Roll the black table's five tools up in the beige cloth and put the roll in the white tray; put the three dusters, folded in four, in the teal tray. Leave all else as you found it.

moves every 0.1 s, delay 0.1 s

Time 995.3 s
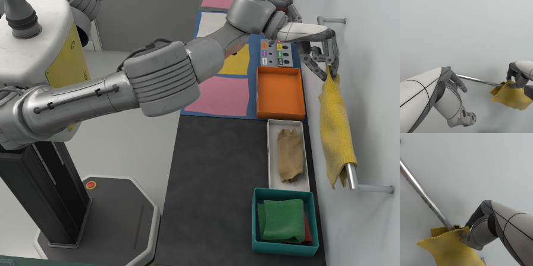C550 R576643408542575449585447493000t517541633i517560635m507548568r489546561e487602359 L562655460518552416403521492035t513485634i516414635m507453580r489457571e470604556

R498497499t500506498
Rt500506498
Rt500506498
Rt500506498
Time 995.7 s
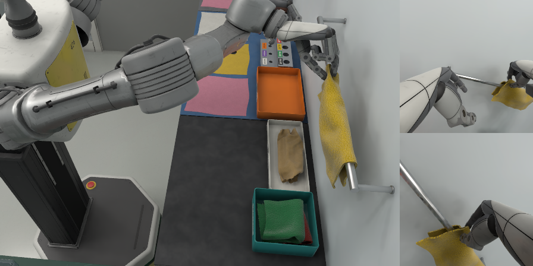C550 R576642408542575449585447493000t517541633i517560635m507548568r489546561e487601359 L562655460518552416403521492035t513485634i516414635m507453580r489457571e470604556

Rt500506499i501492498
Rt500506499
Rt500506498
Rt500507498i501491497
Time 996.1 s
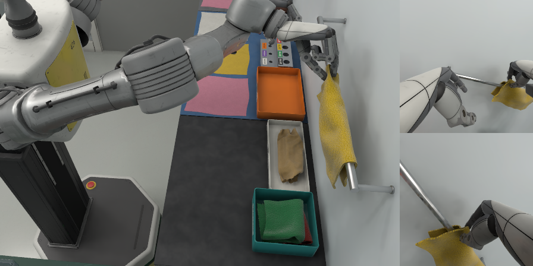C550 R576642408542575449585447493000t517541634i517560636m507548568r489546561e487601359 L562655460518552416403521492035t513485634i516414635m507453580r489457571e470604556

Rt501507498
Rt501508498
Rt501508498
Rt501507498
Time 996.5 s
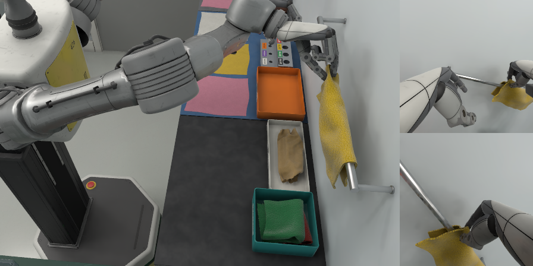C550 R576642408542575449585447493000t517541634i517560636m507548568r489546561e487601359 L562655460518552416403521492035t513485634i516414635m507453580r489457571e470604556

Rt501507498
Rt501507498
Rt501507498
Rt501507498
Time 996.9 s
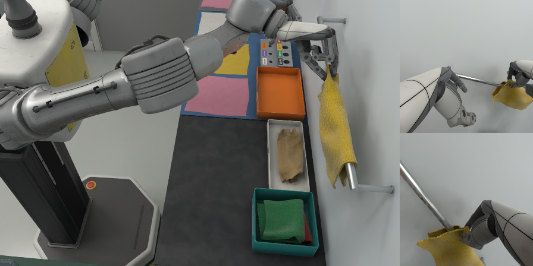C550 R576642408542575449585447493000t517541634i517560636m507548568r489546561e487601359 L562655460518552416403521492035t513485634i516414635m507453580r489457571e470604556

Rt501507498
Rt501507498
Rt501507498
Rt501507498
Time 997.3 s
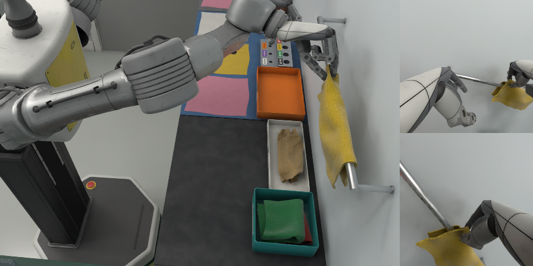C550 R576642408542575449585447493000t517541634i517560636m507548568r489546561e487601359 L562655460518552416403521492035t513485634i516414635m507453580r489457571e470604556

Rt501507498
Rt501511496i502487495m500500501 L499498498t500501500i500499500
R499498498501500500500t501516494i503483493 L500497497
R499496498502499502500t501516494 L502494494500500501500
R500493497504499504500t501516494i503483493 L504489490499500501500t500501500
R501490496505498506500t501515494m500500499 L507484486499500501500
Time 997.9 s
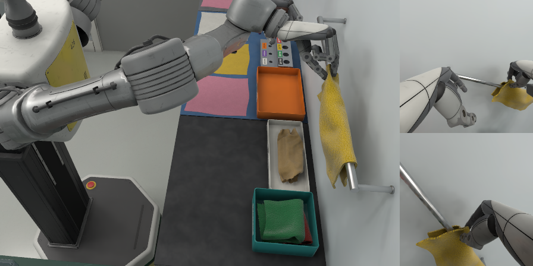C550 R576642408541577451586449492000t517542634i517560635m507548568r489546561e486601358 L563653459518552416402520492036t513485634i516413635m507453580r489457571e471601553

R502488496506497507500t501515494 L509483484499501502500
R503487496507497507500t501515494 L510482484
R503487496507497508500t501516494 L510481484500500501500
R502487496507497508500t501516494 L509481484500500502500
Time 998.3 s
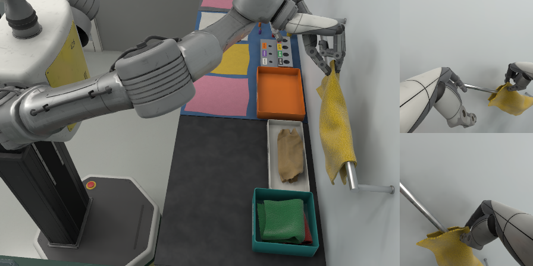C550 R578637407534585460591459491000t517542634i518559635m507548568r489546561e485599355 L567646453516551415402518492037t513486634i516413635m507453580r489457571e473592542

R502487497507497507500t501516494 L509481483
R502488496507498506500t501516494 L509483483500500501500t500503500i500497500
R502488495507498506500t501516494 L508487483499500502500
R501488496507498506500t501516495 L508489483i500497500
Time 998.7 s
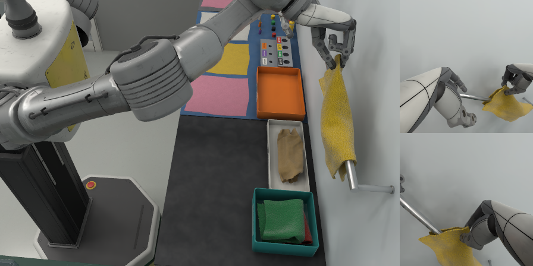C550 R579633406526592470595470491000t517542634i518559635m507548568r489546561e484598353 L571639446514551415401515493039t512487634i516411635m507453580r489457571e474583529

R501488496507498506500t501516495 L507490483500501501500
R500488496507499505500t501516494 L506490483500501502500
R500488496507499505500t501516494 L506490483
R501488496507499505500t501516494e499498503 L507490483499500501500
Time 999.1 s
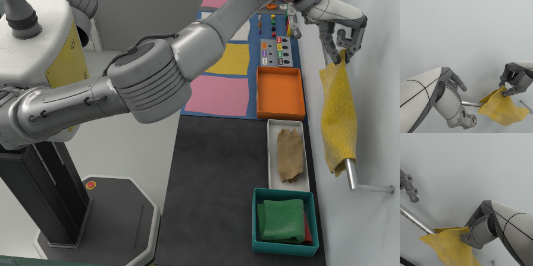C550 R580629405519596479597478491000t517542634i517559635m507548568r489546561e483598352 L574636440511550414401512494041t512488634i516409635m507453580r489457571e475580520

R501488496507499505500t501516494 L507491483499500501500
R500489497506499505500t501516494 L507492484499500502500
R500490497506498504500t501516494 L506492485
R500492497505498503500t501516494 L504493488500500501500
